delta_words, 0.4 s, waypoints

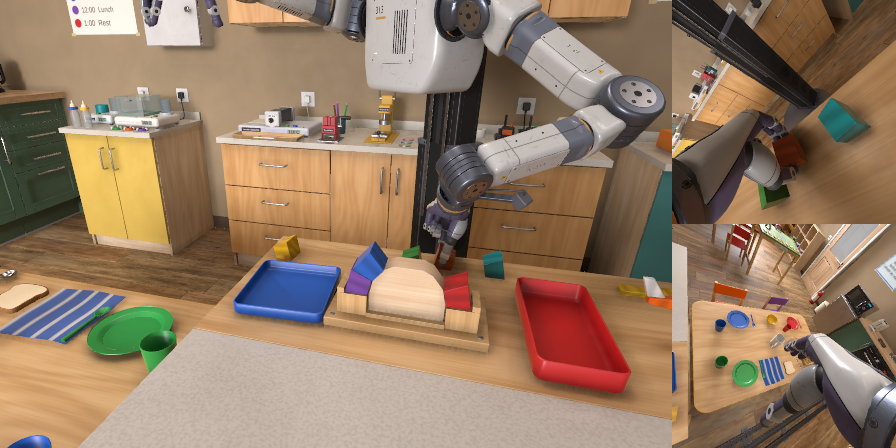R -275 -58 842, 0 100 0, -84 0 -54, 96, tips 15 -12 123, 21 106 124, 4 106 125, -13 107 122, -28 104 102. L 221 374 749, -15 99 4, -28 -1 -96, 39, tips 15 -20 124, 24 -74 125, 6 -74 125, -10 -40 63, -21 -39 57. Base. Camera 400, 0 38 92, 100 0 0

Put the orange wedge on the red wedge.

R right 0 L left 2 up 38 near 8 tipaway 1 ccw 8 tipleft 1 close 15t502484497i499510499m500509498r500500495l500500496 B500500500
